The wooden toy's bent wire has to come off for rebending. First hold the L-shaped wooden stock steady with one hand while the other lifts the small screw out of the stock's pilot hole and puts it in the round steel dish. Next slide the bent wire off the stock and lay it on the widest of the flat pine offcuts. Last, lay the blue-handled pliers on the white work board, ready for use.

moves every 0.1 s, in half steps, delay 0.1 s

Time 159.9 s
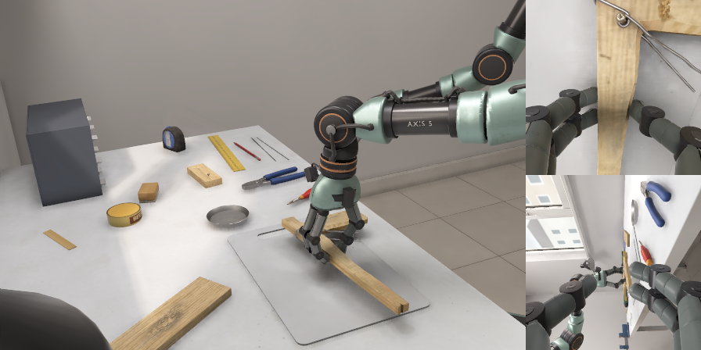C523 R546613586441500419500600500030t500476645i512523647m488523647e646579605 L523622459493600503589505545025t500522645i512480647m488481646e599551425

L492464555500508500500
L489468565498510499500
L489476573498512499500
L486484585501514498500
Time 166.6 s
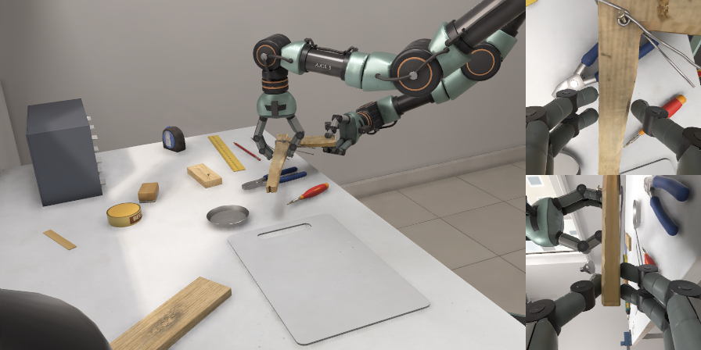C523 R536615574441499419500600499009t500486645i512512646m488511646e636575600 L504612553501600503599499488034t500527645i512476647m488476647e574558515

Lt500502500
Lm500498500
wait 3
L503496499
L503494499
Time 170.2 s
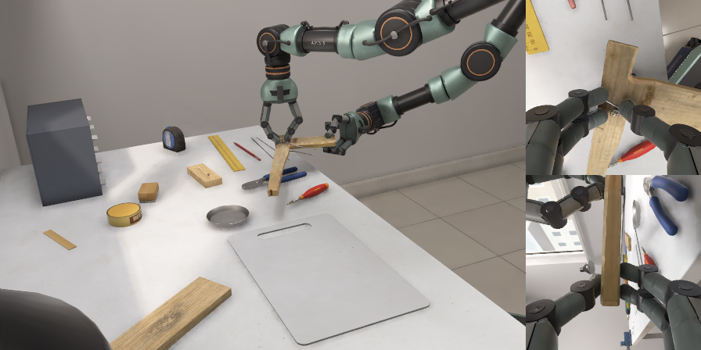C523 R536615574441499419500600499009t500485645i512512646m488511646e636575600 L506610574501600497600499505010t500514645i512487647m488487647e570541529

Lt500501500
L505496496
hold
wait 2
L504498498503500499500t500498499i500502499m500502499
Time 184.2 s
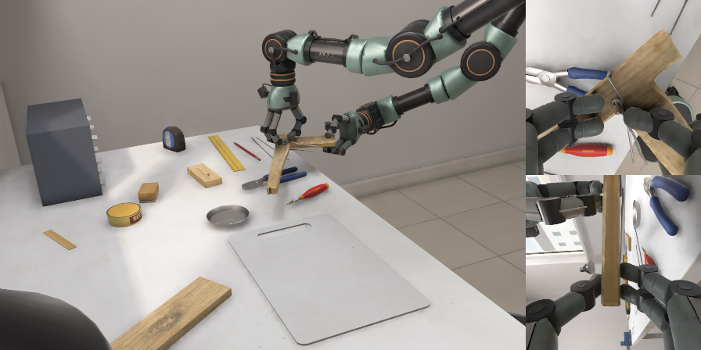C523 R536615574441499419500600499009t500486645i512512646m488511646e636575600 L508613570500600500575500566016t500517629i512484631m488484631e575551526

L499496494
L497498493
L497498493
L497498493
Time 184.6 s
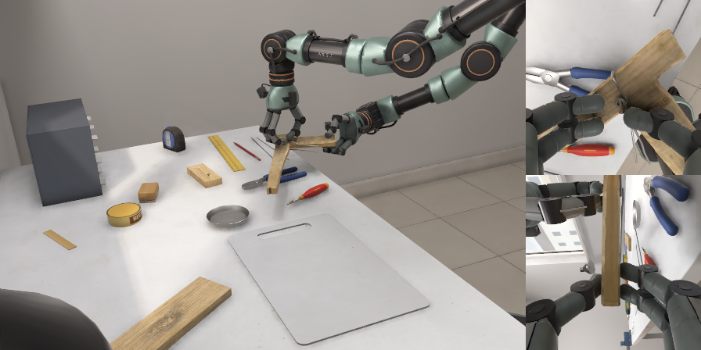C523 R536615574441499419500600499009t500486645i512512646m488511646e636575600 L507613569500600500575500566016t500517629i512484631m488484631e574551525

L499496494
L499498494
L498498496
L498498496
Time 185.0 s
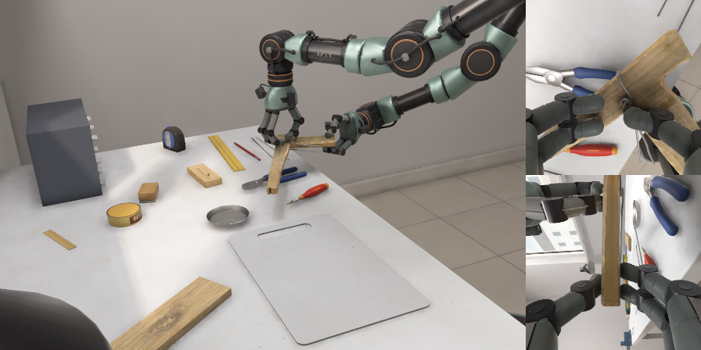C523 R536615574441499419500600499009t500486645i512512646m488511646e636575600 L506613568500600500575500566016t500517629i512484631m488484631e574551525

hold
L501498498
hold
hold
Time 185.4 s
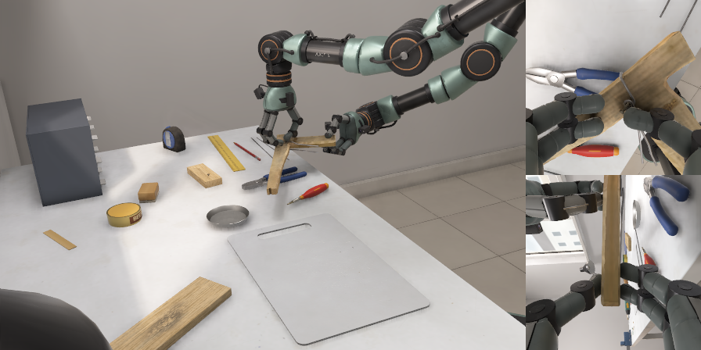C523 R536615574441499419500600499009t500486645i512512646m488511646e636575600 L506613568500600500575500566016t500517629i512484631m488484631e573550525

hold
L512496501t500498499i500501499m500501499
L518494502t500494498i500505498m500505498
L518492502t500498499i500502499m500502499
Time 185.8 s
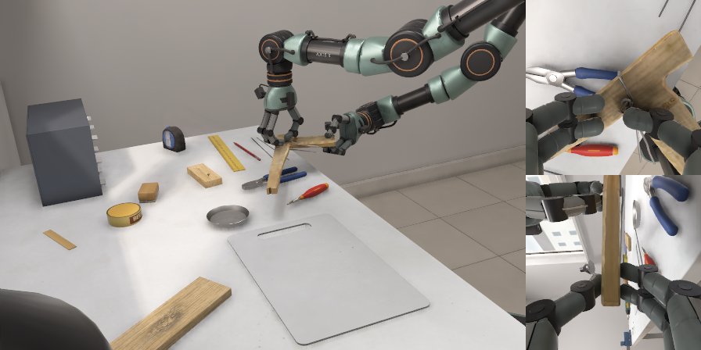C523 R536615574441499419500600499009t500486645i512512646m488511646e636575600 L507612569500600500575500566013t500515629i512486630m488486630e575552525

L510490500t500494497i500505498m500505498
L506490499t500500501i500501501m500501501
L503490499t500498500i500502500m500502500
Lt500501502i500499501m500499501
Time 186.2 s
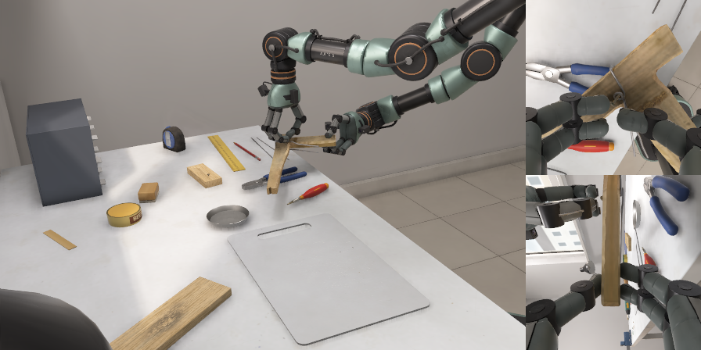C523 R536615574441499419500600499009t500486645i512512646m488511646e636575600 L508611569500600500575500566006t500512628i512489630m488489630e576553525

Li500499501m500499501
hold
Lt500501501
Lt500496500i500504500m500504500
Lt500495500i500505500m500505500
Li500505500m500505500
Lt500496500i500505500m500505500
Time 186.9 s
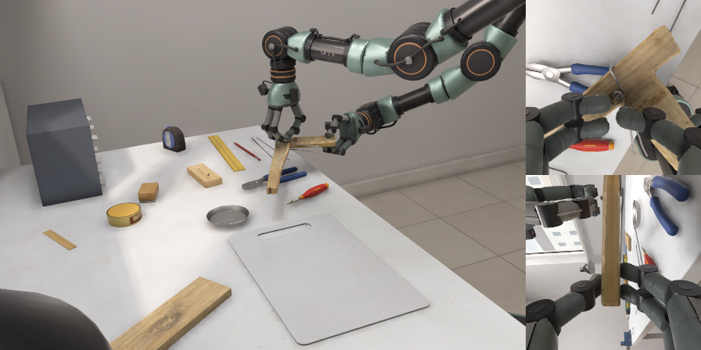C523 R536615574441499419500600499009t500486645i512512646m488511646e636575600 L508611569500600500575500566001t500509629i512491631m488491631e576552525

Lt500501500i500501500m500501500
Lt500499499i500501499m500501499
Li500501499m500501499
hold
Lt500499500
Lm500501500
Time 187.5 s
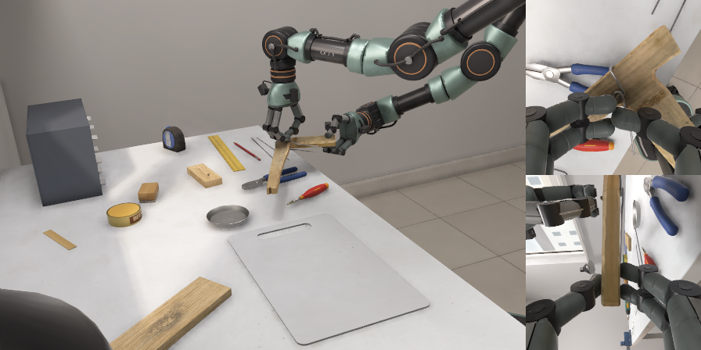C523 R536615574441499419500600499009t500486645i512512646m488511646e636575600 L508611569500600500575500566000t500507628i512495630m488495630e576552525

Lt500501500i500499500m500499500
Lt500505501i500495501m500495501
Lt500507501i500493501m500493501
hold
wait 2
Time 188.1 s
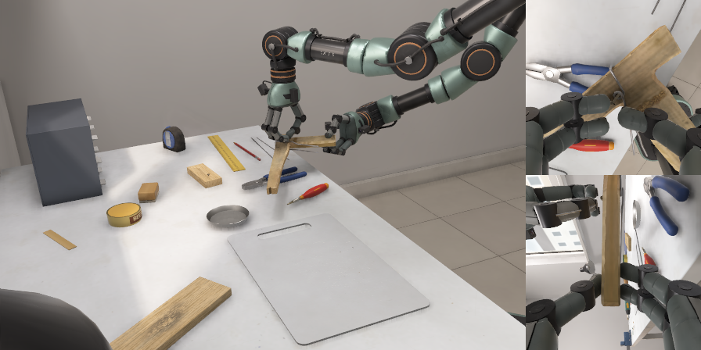C523 R536615574441499419500600499009t500486645i512512646m488511646e636575600 L508611569500600500575500566009t500513629i512488631m488488631e576552525

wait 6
L501500498
L501502498
L501504498
L501504498
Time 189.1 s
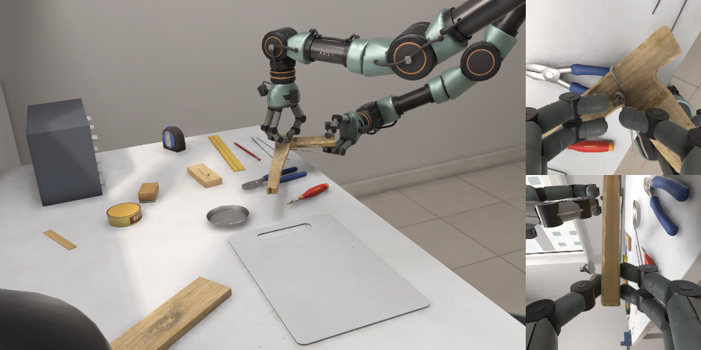C523 R536615574441499419500600499009t500486645i512512646m488511646e636575600 L508612569500600500575500566009t500514629i512488631m488488631e575552525

L502502497
L504502498
hold
hold
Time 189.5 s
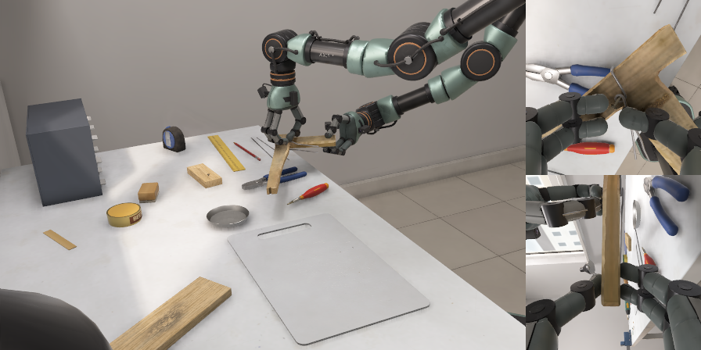C523 R536615574441499419500600499009t500486645i512512646m488511646e636575600 L508613569500600500575500566009t500514629i512488631m488488631e575552525

hold
Lt500494500i500505500m500505500
hold
Li500505500m500506500
Lt500496500i500505499m500505499
Lt500500499i500501499m500501499
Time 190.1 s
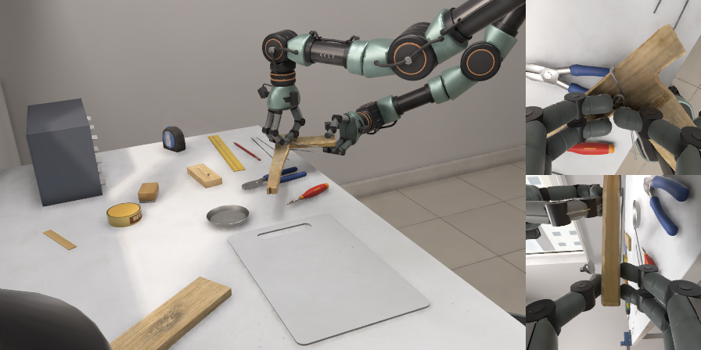C523 R536615574441499419500600499009t500486645i512512646m488511646e636575600 L508613569500600500575500566000t500508629i512492631m488493631e575552525

Lt500500499i500501499m500501499
L501498498i500501500
Lt500499500i500501500m500501500
hold
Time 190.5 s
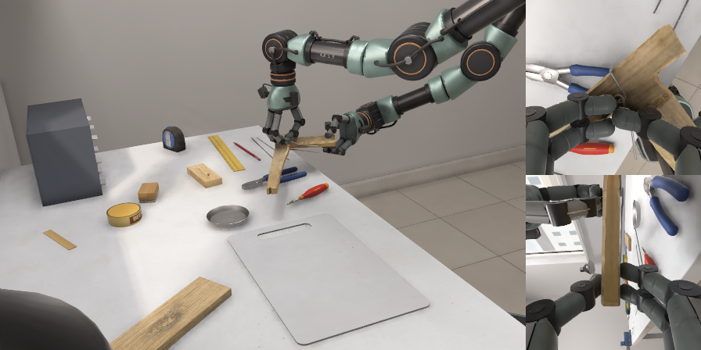C523 R536615574441499419500600499009t500486645i512512646m488511646e636575600 L508613569500600500575500566000t500507628i512494630m488494630e575552525

hold
hold
L504496498
L504494498
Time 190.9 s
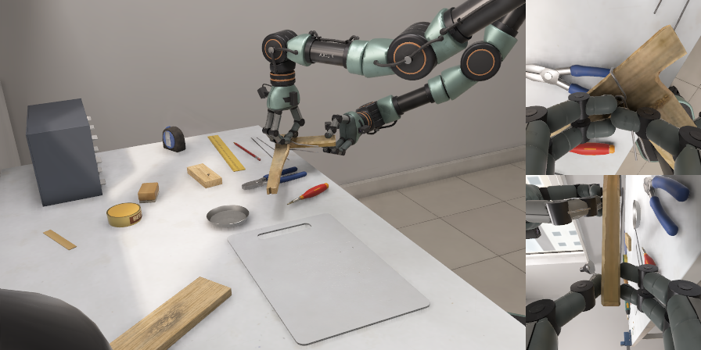C523 R536615574441499419500600499009t500486645i512512646m488511646e636575600 L508613569500600500575500566000t500507629i512495630m488495630e575552525

L502492497
L501492498
L501492498
hold
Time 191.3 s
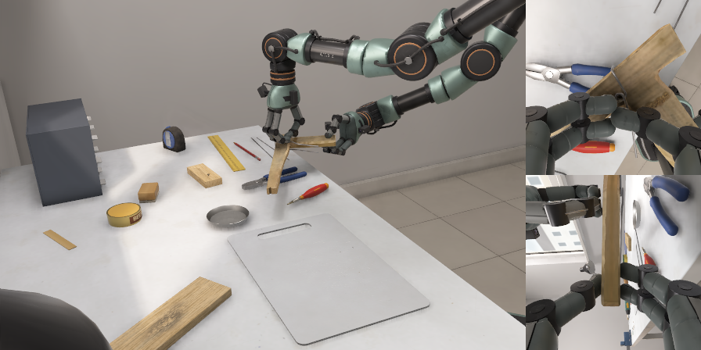C523 R536615574441499419500600499009t500486645i512512646m488511646e636575600 L508612569500600500575500566000t500507629i512495630m488495630e575552525

L504494498
hold
hold
L501498498
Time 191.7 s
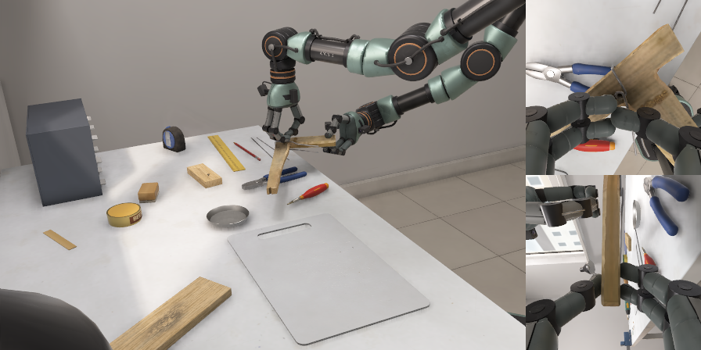C523 R536615574441499419500600499009t500486645i512512646m488511646e636575600 L508611568500600500575500566000t500507629i512495630m488495630e576553525

hold
hold
hold
L503498499500502500500
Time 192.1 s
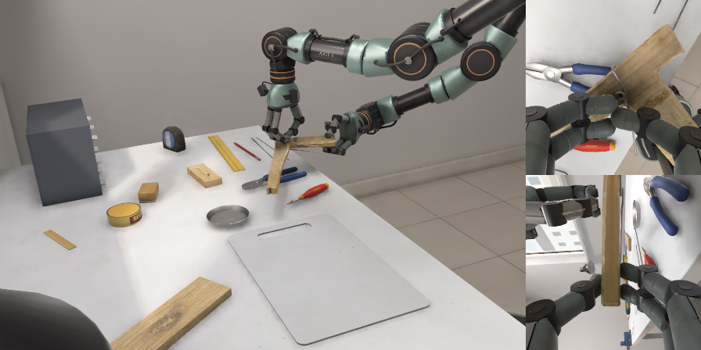C523 R536615574441499419500600499009t500486645i512512646m488511646e636575600 L508611568500600500575500566000t500507629i512495630m488495630e575552525

L502498497500508500500t500502500i500498500m500498500
L502498497499514497500t500505500i500495500m500494500
L501498496501520496500t500507501i500492501m500492501
L499498497501526496500t500506501
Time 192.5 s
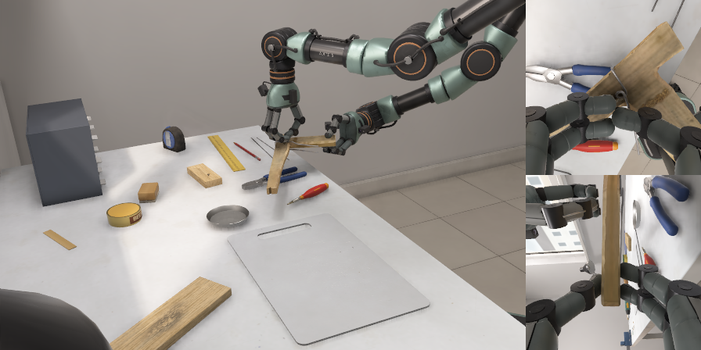C523 R536615574441499419500600499009t500486645i512512646m488511646e636575600 L508611568502600500580499560001t500510629i512492630m488492630e574551525

L499500497501528496500i500496500m500496500
L499500497502524497500
L502498497502520497500
L502496497501512498500
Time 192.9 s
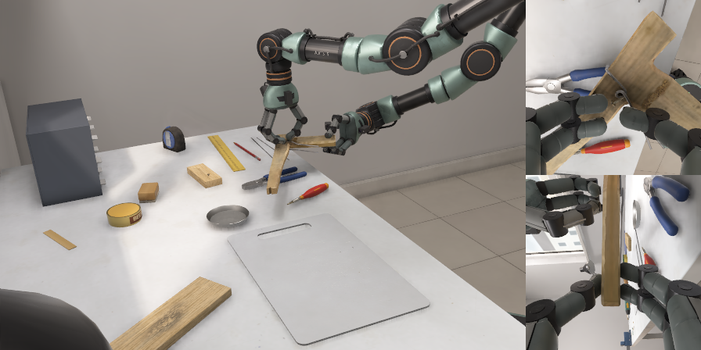C523 R536615574441499419500600499009t500486645i512512646m488511646e636575600 L507612568504600500589496545010t500514630i512487630m488487630e572549525

hold
hold
L503498499
Lt500499500
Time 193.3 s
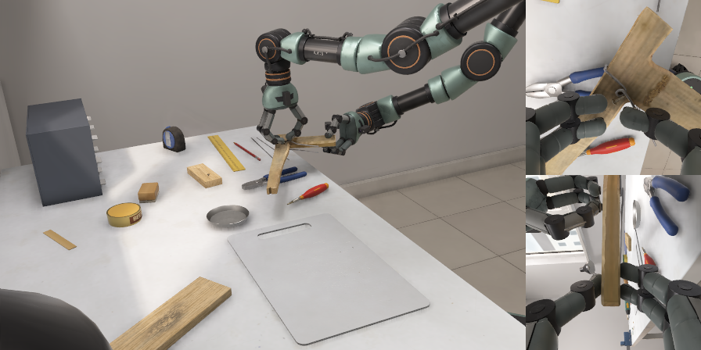C523 R536615574441499419500600499009t500486645i512512646m488511646e636575600 L507612568505600500591495542011t500514630i512487630m488487630e572549525

Li500501500m500501500
hold
L504498498
L504500498
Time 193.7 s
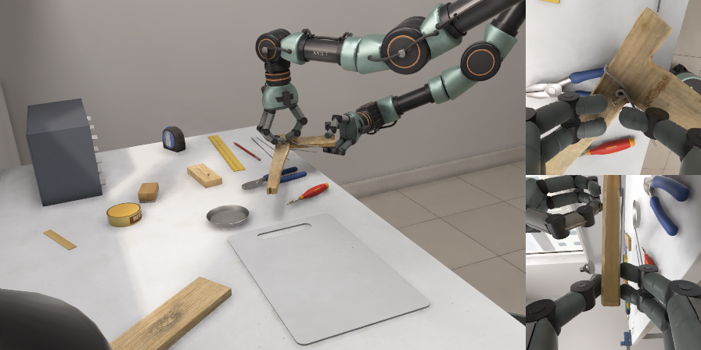C523 R536615574441499419500600499009t500486645i512512646m488511646e636575600 L507612568505600500591495542009t500513630i512487630m488487630e572549525

L504502498
L503502499
L503504499
L503504499
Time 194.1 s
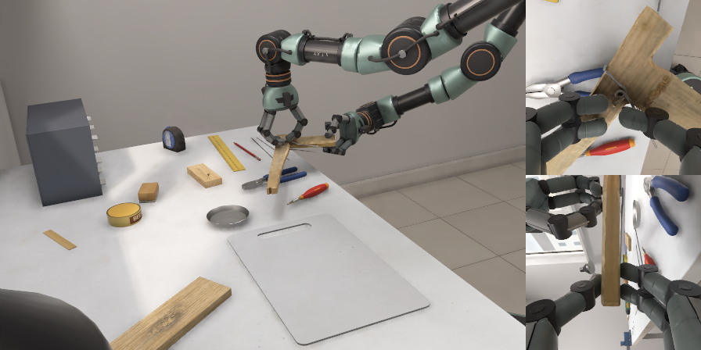C523 R536615574441499419500600499009t500486645i512512646m488511646e636575600 L507613568505600500591495542009t500513630i512488630m488487630e572549525

L504504498
L504504498
hold
hold
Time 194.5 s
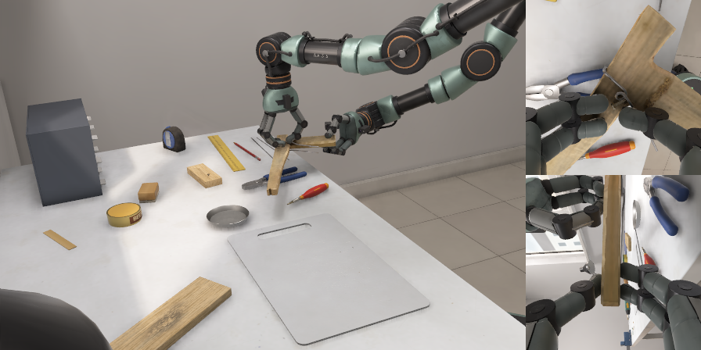C523 R536615574441499419500600499009t500486645i512512646m488511646e636575600 L508614568505600500591495542009t500513629i512488630m488487630e572549525

hold
L503498499500504500500
L503498499500508500500
L501498498500510500500
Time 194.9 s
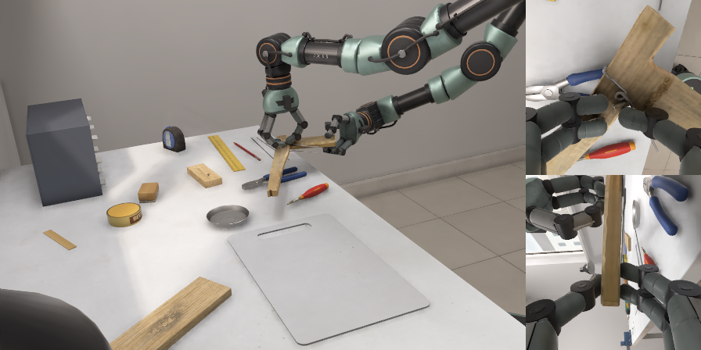C523 R536615574441499419500600499009t500486645i512512646m488511646e636575600 L508614568505600500592495540008t500513629i512488630m488487630e572549525

L501498498501512498500
L501498498501516498500
L502498497501516498500
L502496497500510500500
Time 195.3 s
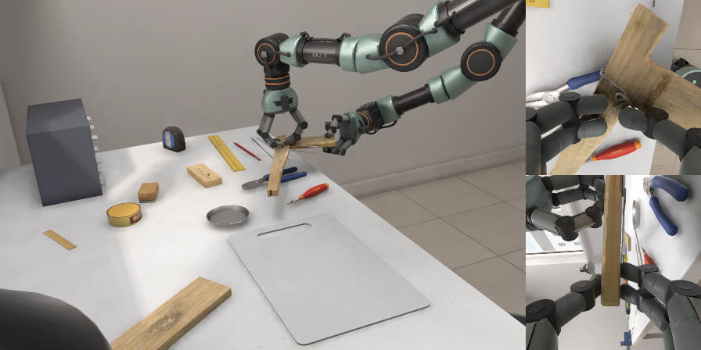C523 R536615574441499419500600499009t500486645i512512646m488511646e636575600 L507614568506600500595494531008t500513629i512488630m488487630e571547525

hold
hold
hold
Lt500496500i500505500m500505500
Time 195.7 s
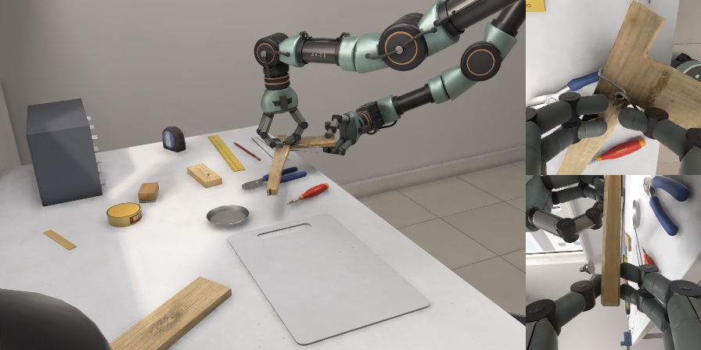C523 R536615574441499419500600499009t500486645i512512646m488511646e636575600 L507614568506600500596494528008t500513629i512488630m488487630e571547525

hold
Lt500496500i500505500m500505500
Lt500496500i500505500m500505500
Lt500496500m500504500
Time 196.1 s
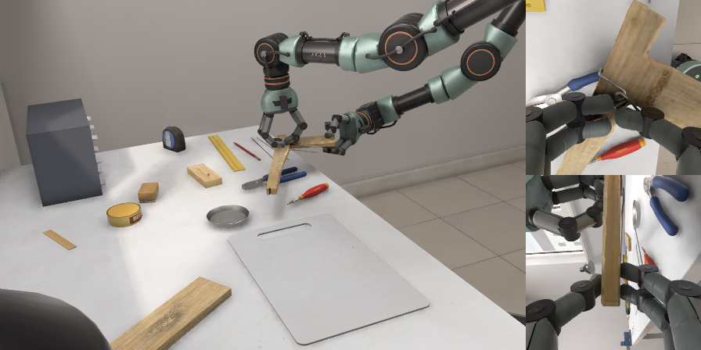C523 R536615574441499419500600499009t500486645i512512646m488511646e636575600 L507614568506600500596494528000t500509629i512492630m488492630e571547525

Lt500501500i500501500m500501500
Lt500499499i500502499m500501499
hold
Lt500498499m500501499
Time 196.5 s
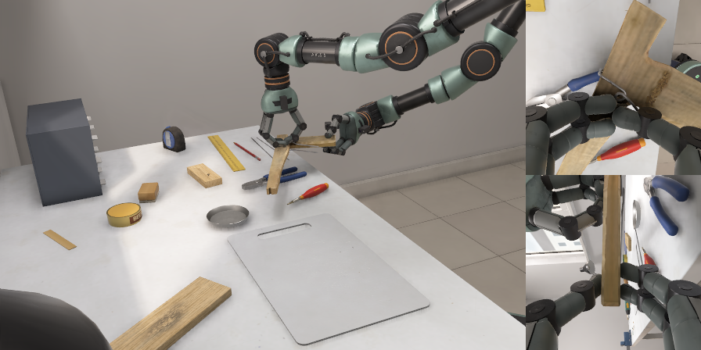C523 R536615574441499419500600499009t500486645i512512646m488511646e636575600 L507614568506600500596494528000t500508629i512494631m488495630e571547525

Lm500501500
hold
hold
hold
L503496499
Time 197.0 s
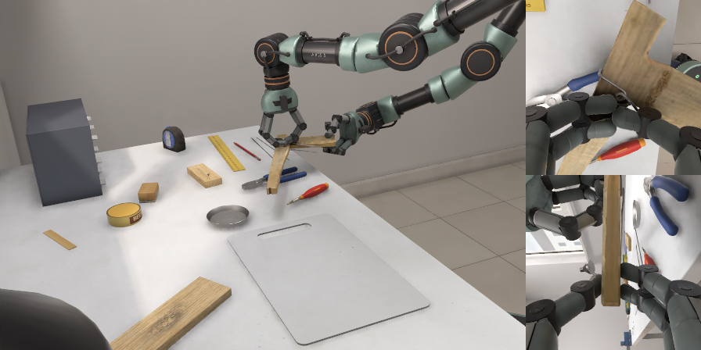C523 R536615574441499419500600499009t500486645i512512646m488511646e636575600 L507614568506600500596494528000t500508629i512494631m488496630e571547525

L503494499
hold
L504494498
L504494498
hold
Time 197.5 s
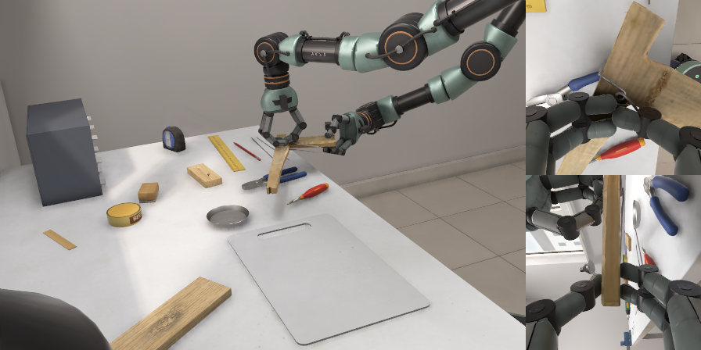C523 R536615574441499419500600499009t500486645i512512646m488511646e636575600 L507613568506600500596494528000t500508629i512494631m488496630e571547525

hold
hold
L503492499
L502490497
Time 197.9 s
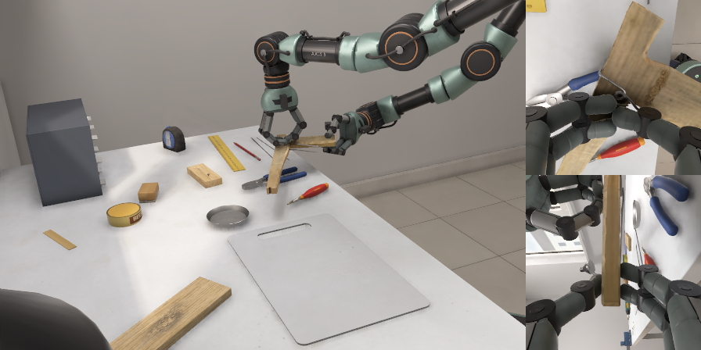C523 R536615574441499419500600499009t500486645i512512646m488511646e636575600 L507613568506600500596494528000t500508629i512494631m488496630e571547525

L500486493502498501500
L498486489502494501500
L492484480501488503500
L486484471502482504500
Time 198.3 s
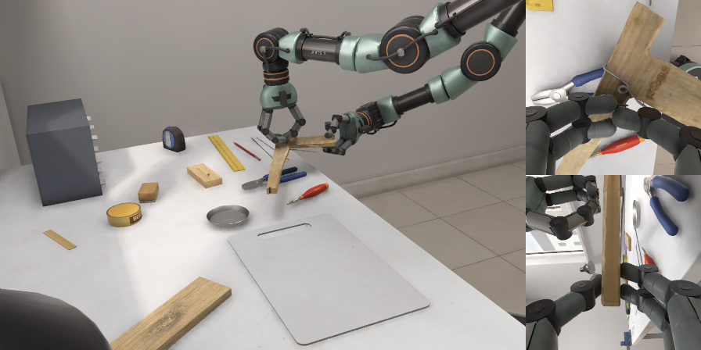C523 R536615574441499419500600499009t500486645i512512646m488511646e636575600 L506610566505600501595495532000t500508629i512494631m488496630e571549523

L477486460503476507500
L471488451504470508500
L467494446506466509500
L465494442506464509500
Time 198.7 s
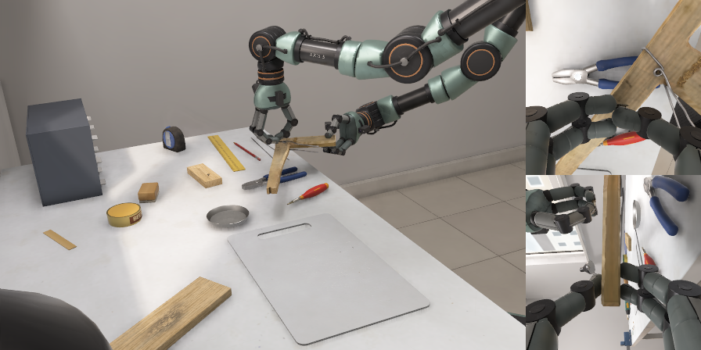C523 R536615574441499419500600499009t500486645i512512646m488511646e636575600 L500608556499600504586498551000t500508629i512494631m488496630e571554517

L465496442506464509500
L465494442505464511500
L466498443505464511500
L465502442505464511500
